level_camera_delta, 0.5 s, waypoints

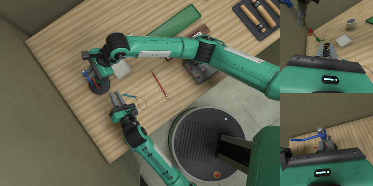R -219 797 151, -66 64 -38, -50 0 87, 10. L -118 876 86, -46 30 83, 79 57 23, 19. Camera 1014, -1 99 11, 100 1 0

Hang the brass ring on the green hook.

R500500500499500500491 L483498534500500500497
